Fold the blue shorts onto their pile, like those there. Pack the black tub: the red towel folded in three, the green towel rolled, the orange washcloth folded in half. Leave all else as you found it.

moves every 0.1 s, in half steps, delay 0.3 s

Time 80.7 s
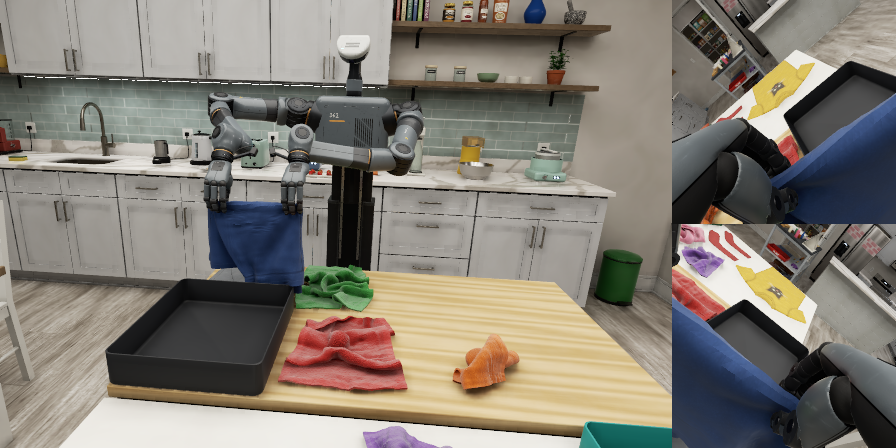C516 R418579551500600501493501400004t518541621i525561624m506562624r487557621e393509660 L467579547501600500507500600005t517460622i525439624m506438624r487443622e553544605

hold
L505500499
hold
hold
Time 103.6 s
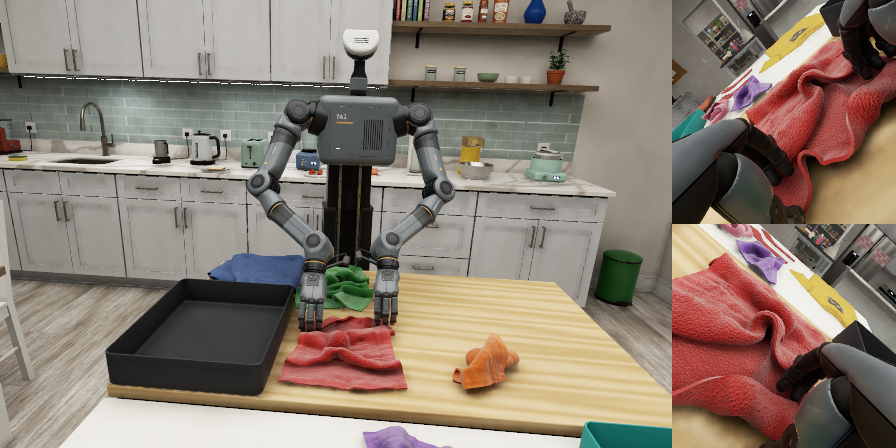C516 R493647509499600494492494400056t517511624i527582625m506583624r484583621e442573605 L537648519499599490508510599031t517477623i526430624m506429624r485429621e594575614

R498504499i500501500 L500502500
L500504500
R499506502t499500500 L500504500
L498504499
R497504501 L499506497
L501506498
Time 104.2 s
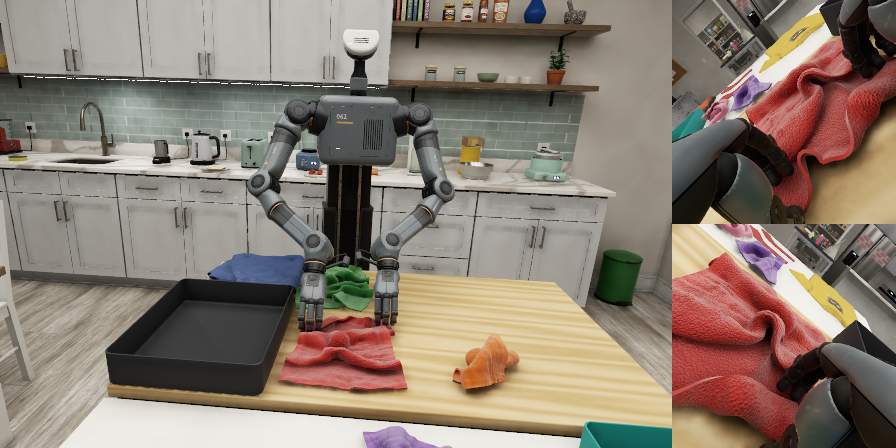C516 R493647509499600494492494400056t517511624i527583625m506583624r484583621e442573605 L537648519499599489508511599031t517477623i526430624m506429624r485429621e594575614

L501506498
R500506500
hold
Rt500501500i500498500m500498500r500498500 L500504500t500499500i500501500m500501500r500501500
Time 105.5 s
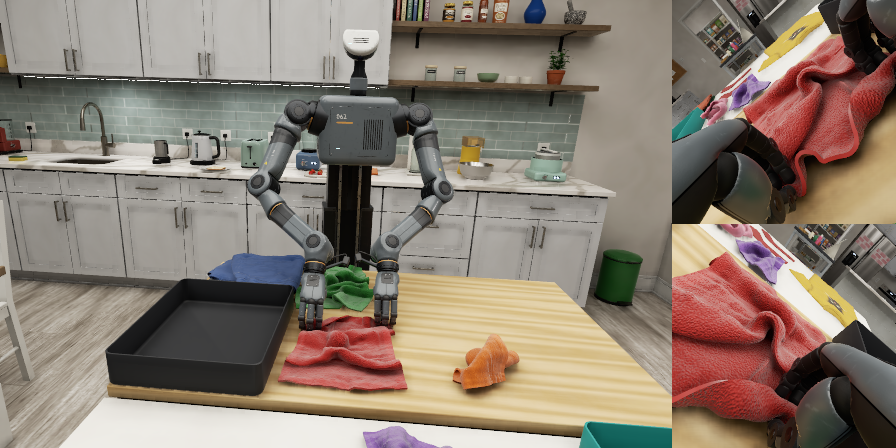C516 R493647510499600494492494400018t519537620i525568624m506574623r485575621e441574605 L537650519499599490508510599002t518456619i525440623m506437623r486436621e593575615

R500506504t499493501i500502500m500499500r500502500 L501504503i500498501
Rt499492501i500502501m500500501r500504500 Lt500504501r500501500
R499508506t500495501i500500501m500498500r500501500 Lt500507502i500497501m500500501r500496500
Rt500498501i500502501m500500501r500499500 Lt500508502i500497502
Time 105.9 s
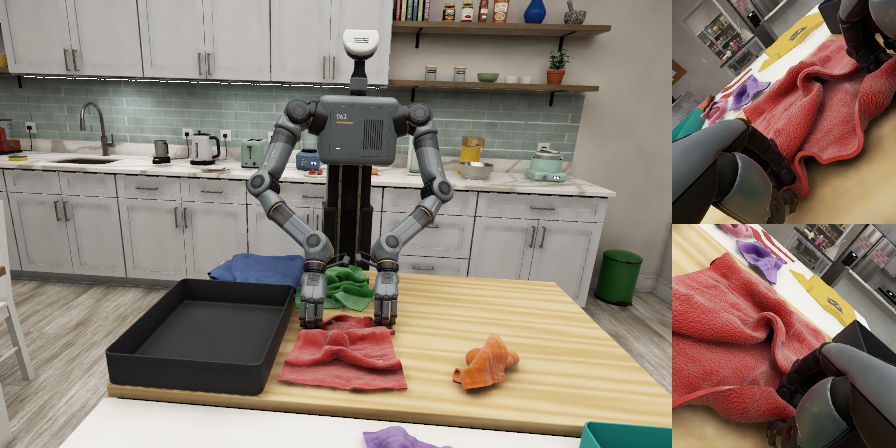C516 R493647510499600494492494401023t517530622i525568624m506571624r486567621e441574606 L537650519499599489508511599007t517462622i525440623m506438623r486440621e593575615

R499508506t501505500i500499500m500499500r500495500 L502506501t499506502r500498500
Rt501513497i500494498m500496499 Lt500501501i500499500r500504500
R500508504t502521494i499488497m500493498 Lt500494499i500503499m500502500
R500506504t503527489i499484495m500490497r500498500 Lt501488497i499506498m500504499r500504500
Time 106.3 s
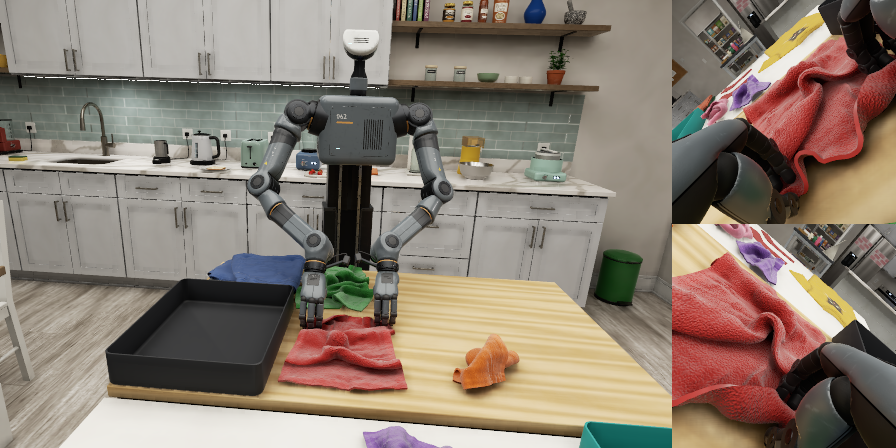C516 R493647511499600494492493401028t517526623i526570625m506571625r485569621e441574606 L537649520499599489508511599011t517465622i525438625m506437624r486437621e593575615

Rt503522491i499486496m500492498r500498500 L502506501t501486495i499508497m500505498
R498506503i499487496m500492498r500498500 Lt501487495i499508497m500505498r500502500
R500506504t503518492i499487496r500498500 Lt501489496i499508498m500504499
R499506506t503520491i499486496m500491498r500497500 Lt502487495i499509497m500504499
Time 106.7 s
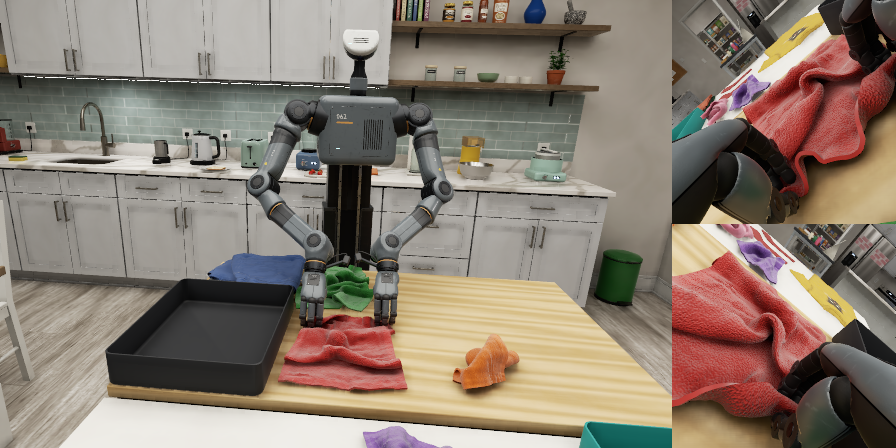C516 R493648512499600494492494400007t517542620i525563623m506566623r486565621e441574607 L537650520499599489508511599002t518458621i525441624m506439624r486442621e593576615

Ri499485495 L501506503t502485493i499511496m500505498r500501500
R500506504t503520490i499484495m500491497r500497500 Lt502485493i499512496m500506498r500502500
R499508506t503521490m500490497 Lt503483492i499513495
Ri499484495 Lt503481491i499514495m500507498
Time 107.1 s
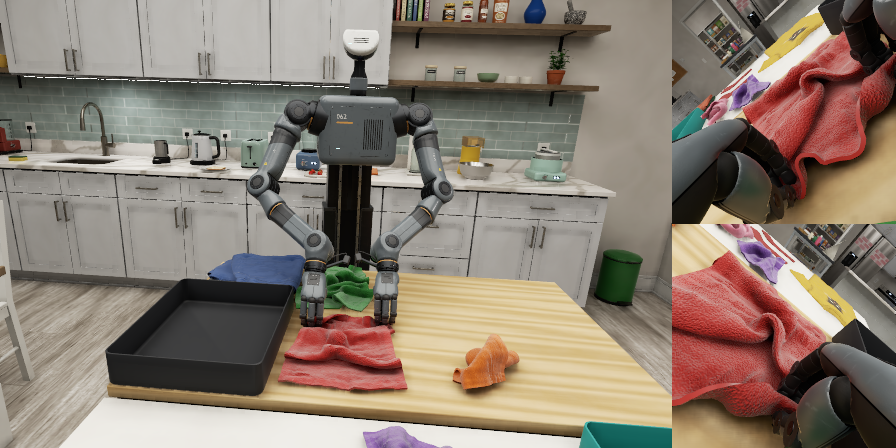C516 R493647512499600494492494401005t517542620i525563623m506565624r486562621e441574607 L537650520499599489508511599000t517456621i525441624m506441623r487443621e593576615

R499506506r500499500 Lt503479489i499515494m500508497
Rt503522489i499483494r500499500 Lt504478489i499516494r500501500
R500508504m500490496 L502506504t504477488i499517493m500509496
Rr500499500
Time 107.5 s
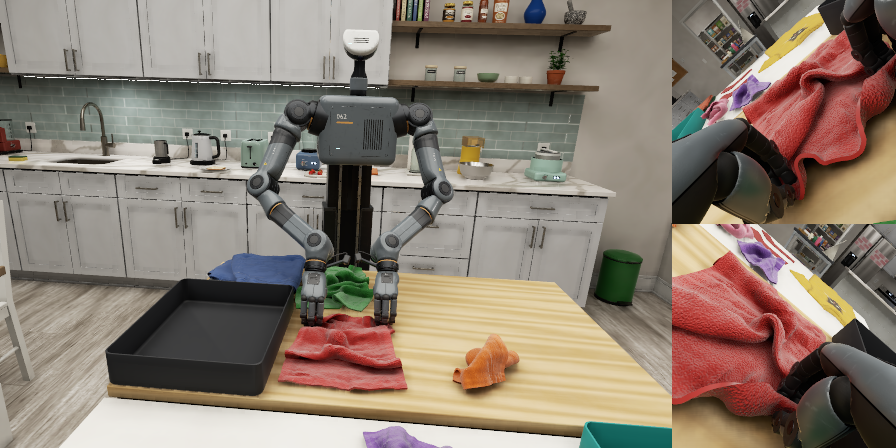C516 R493647513499600493492493401005t517542620i525563624m506564624r486559621e440574608 L537650520499599489508511599000t517455621i525442624m506442624r487445621e593576615

Lr500501500
hold
hold
hold
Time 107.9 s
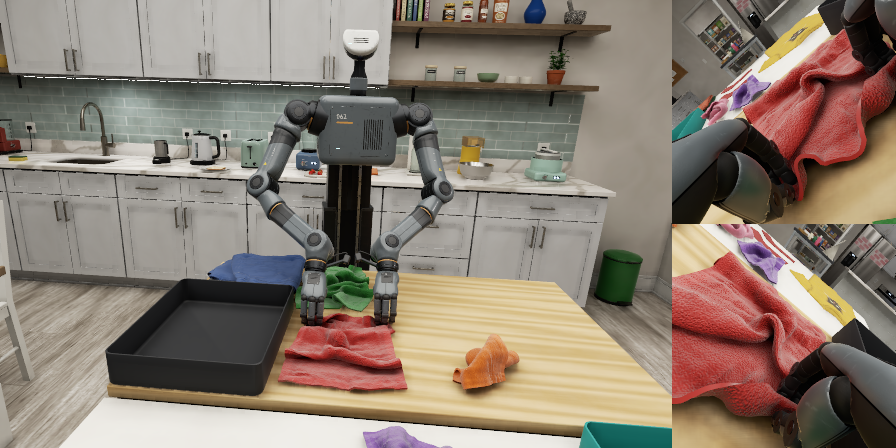C516 R493647513499600494492494401005t517542620i525563624m506564624r486558621e440574608 L537650520499599489508511599000t517455621i525442624m506442624r487447621e594576615

R498506503 Lt504477488
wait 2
R499494502500500500500 L504496498
R499480502 L505482496500500500500
R500466500498500499500 L507466492
R501454498496500500500i499483494 L507456492497502501500i499517493
R500452500496500500500 L510452492
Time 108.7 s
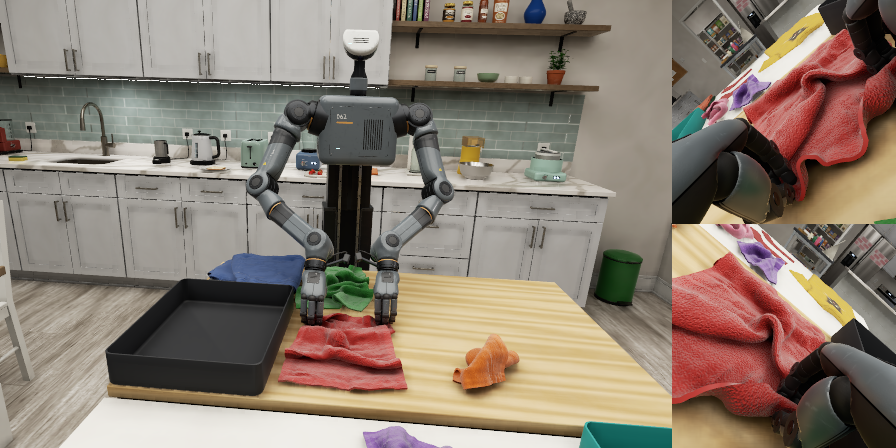C516 R493646513499600493492493401005t517542620i525562624m506564624r486558621e440574608 L537649520499599489508511599000t517455621i525442624m506442624r487447621e594576615

R500454500496500500500 L511454490497500501500
R498456499495500501500t504523489 L510454487496500500500
R499458497495500501500 L510456487496500500500e520488493
R500460500495500501500m500490497 L513456486496500500500e521486492
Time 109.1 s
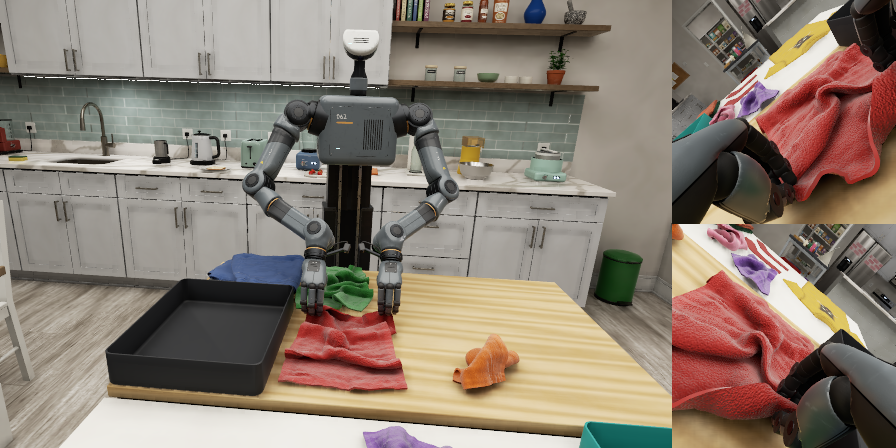C516 R493636513500600490492490401005t517542621i525562624m506564624r486558621e436573609 L539638518499599487508513599000t517455621i524442624m506442624r487447621e599574615

R500460500495500501500r500499500 L513456486
R497462501493500500500i499482493m500489496e484490500 L513456486497500501500
R498464499493500500500 L511456485495500501500
R498468499496500500500 L513462486
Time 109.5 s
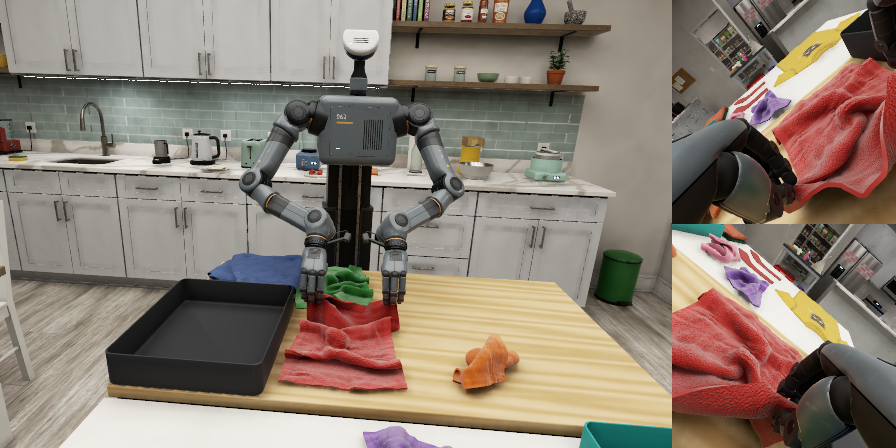C516 R493628513499599486492486401005t517542621i525563624m506564625r486558621e434572610 L541630515499599484508516598000t517455621i524442624m506442624r487447621e602572614

R498472499496500500500 L512466488496500500500
R500480500496500500500 L508474491i499517493
R500486500 L506484494
R500492500497500501500 L504492498
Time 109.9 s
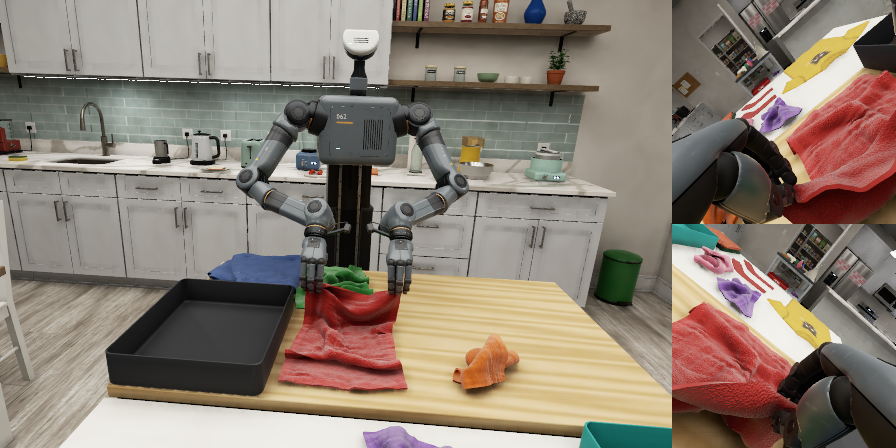C516 R492620513499598482492481402005t517542621i525563624m506563625r486558621e431570610 L544620511498598481508519598000t517455621i524442624m506442624r487447621e606569613

Lm500510496
Lr500501500
Lt504476487
Li499518492
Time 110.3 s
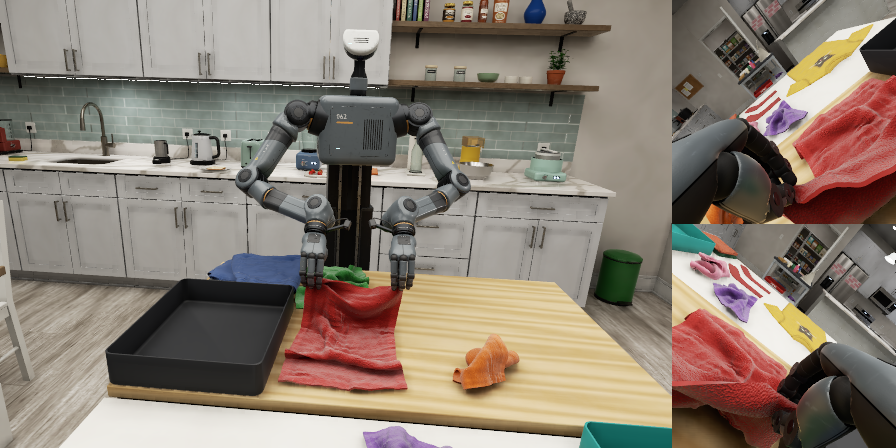C516 R492618513498598480492480402004t517542621i525563624m506563625r486558621e430570610 L545618511498598480508520598000t517455621i524442624m506443624r487447621e607569612

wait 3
R499488497 L501486494497500501500
R500472493497500501500 L504470489
R498458487496500500500 L506454485496500500500
R499452486496498500500 L508444482496498500500e514482485
R500446484496498500500 L508440479495498501500e515480483
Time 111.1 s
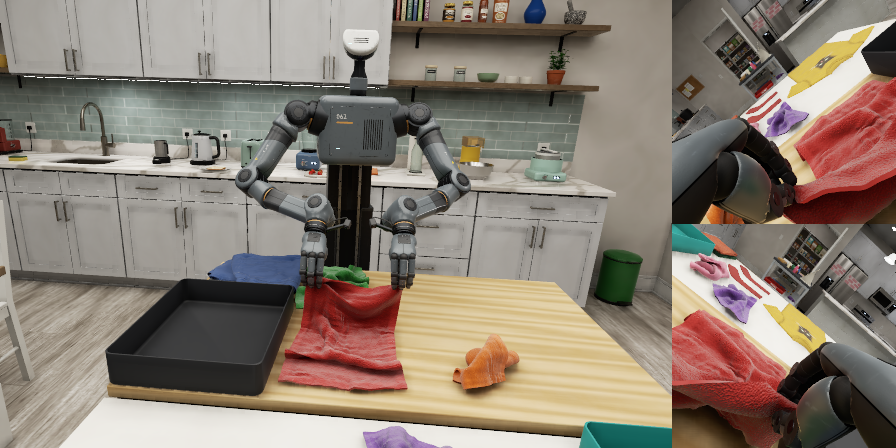C516 R492615512498598479492479403004t517542621i525563624m506563625r486558621e430570610 L545615509498598479508521597000t517455621i524443624m506443624r487448621e607568612

R500446484495500501500 L509442480495500501500
R501446482495500501500e495484481 L508442482496500500500
R502446485496500500500 L509442480494500499500
R502444485496500500500 L507440481493500500500
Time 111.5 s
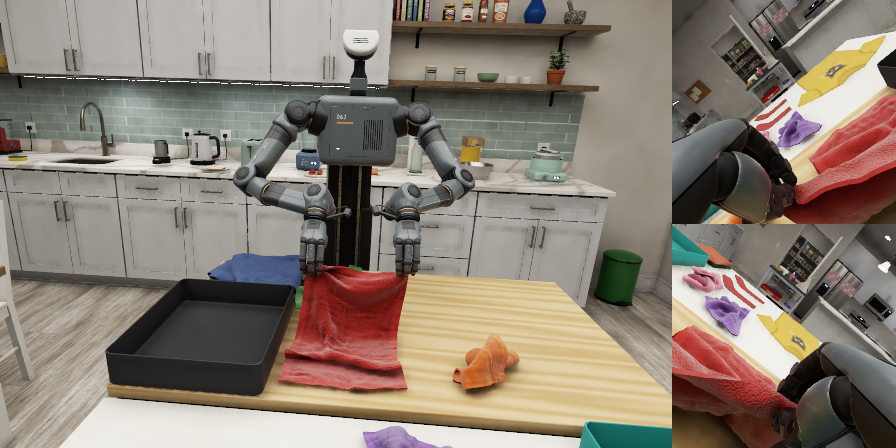C516 R492604508498597475492475403004t517543621i525563624m506564625r486558621e429568607 L547603505498597475508525597000t517455621i524443624m506443624r487448621e610564609

R502446485495500501500t503523489 L508442482495500501500
R501444482495500501500 L508440482495500501500
R501444482495500501500 L507440483496500500500
R503446483495500501500 L508440482494500499500
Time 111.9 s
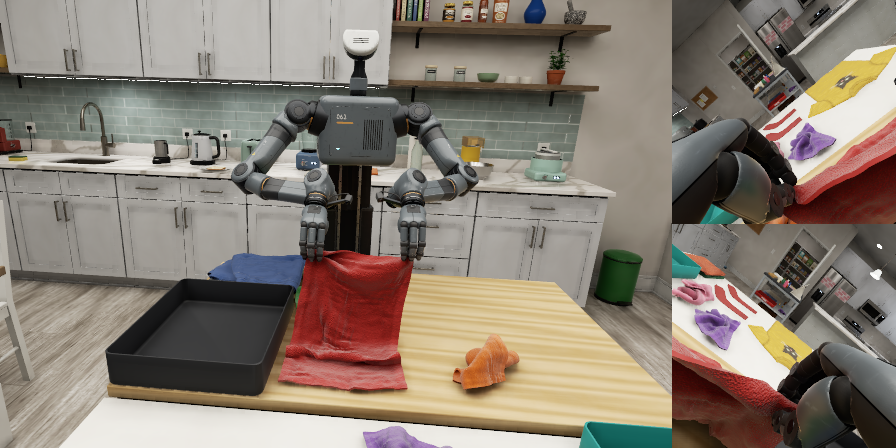C516 R493593505498596472492472404004t517543621i525563624m506564625r486558621e428565603 L549591501497596471507529595000t517455621i524443624m506443624r487448621e611561606

R503444483494500499500e499482478 L507440481493500500500e507476483
R502444480494500499500i498481493r500499500 L507440481495500501500e506474482
R502442480493500500500 L507440481495500501500e504476481
R502442480495500501500 L507440481494500499500e501478482
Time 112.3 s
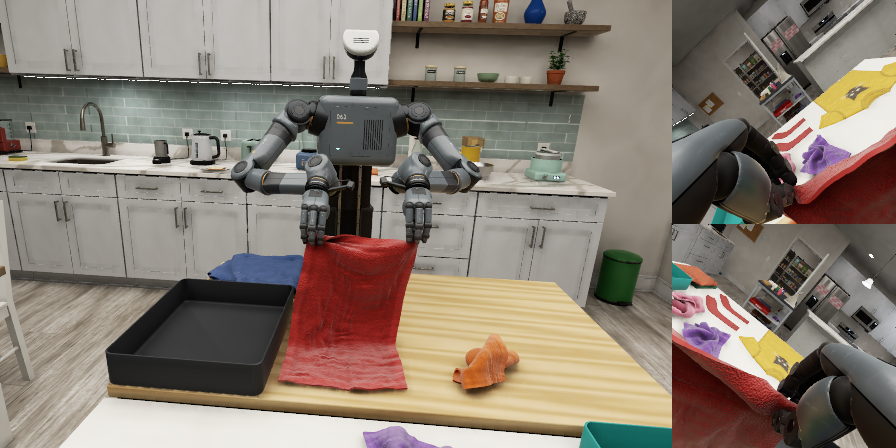C516 R493581501498595468492468406004t517543621i525563624m506564625r486558621e429562599 L551578497497594467507533594000t517455621i524443624m506443624r487448621e612556603

R505442480495500501500m500488495 L507440481494500499500e501478482
R505442480493500500500 L506438482493500500500e500478484
R506444482493500500500 L509442484495498501500e502478485
R506442485493498500500 L508440486495500501500
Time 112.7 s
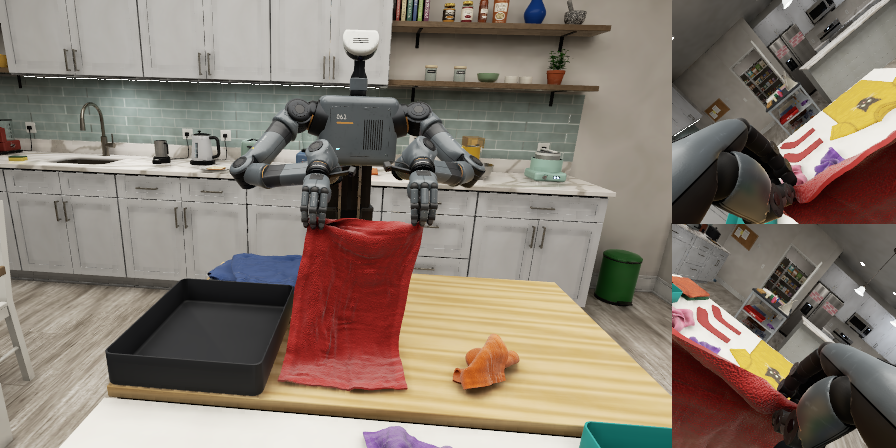C516 R494568497497593464492464407004t517543621i525563625m506564625r487557621e430558594 L552565492497593463508537593000t517455621i524443624m506443624r487448621e613551599

R507440488493498500500 L509440489493500500500
R508440491495500501500 L510440492493500500500
R510442492495500501500 L512440495494500499500
R511442493493500500500i498480492 L514440496496500500500
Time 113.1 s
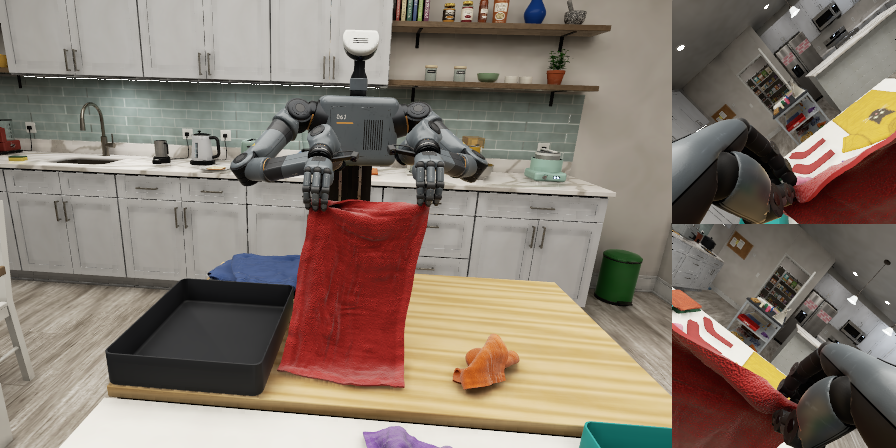C516 R495556493497591459493459409004t517543620i525564625m506564625r487557621e432555589 L553552489496591459507541591000t517455621i524443624m506443624r487448621e613547596

R514442496 L515442497495500501500
R517442498496500500500e514476476 L518440497495500501500
R520440498495500501500e514474476 L522442499496500500500
R520440498495500501500e517474475 L523440500496500500500
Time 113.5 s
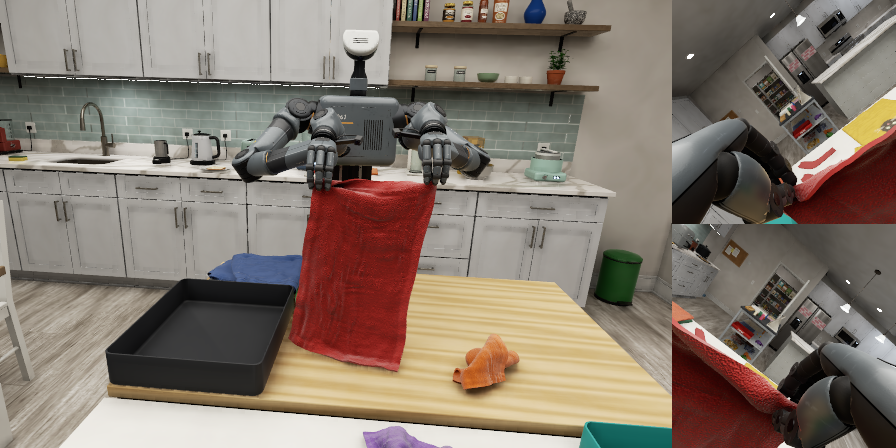C516 R497544492497590456493456411004t517544620i525564625m506564625r487557622e435551585 L556539487496589455507545589000t517455621i524443624m506443624r487448621e614543594

R521442500496500500500e519476476 L522442501496500500500
R520446502496500500500 L521446503495500501500
R520452502496500500500 L519452504496500500500
R515464502496500500500 L514466504497500501500
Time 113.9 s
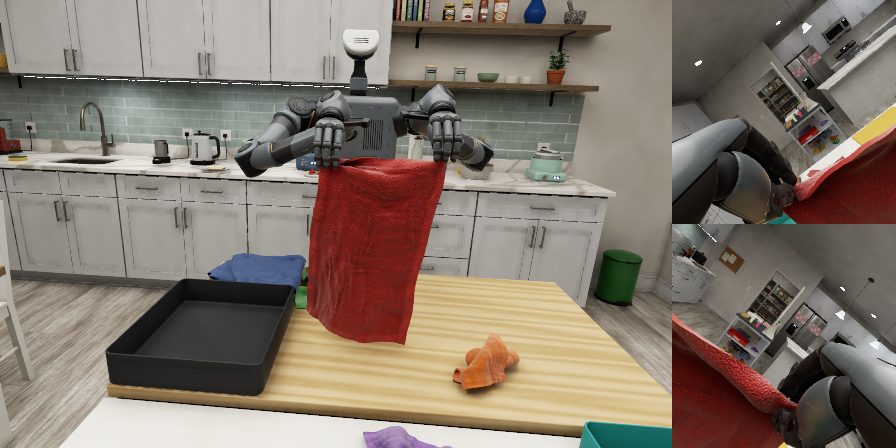C516 R502531491496588453493453412004t517544620i525564625m506564625r487557622e438545579 L561527487496588452507548588000t517455621i524443624m506443624r487448621e617537593

R510476503 L510476503e509486501
R503488502 L506488501498500499500
L502494501
hold
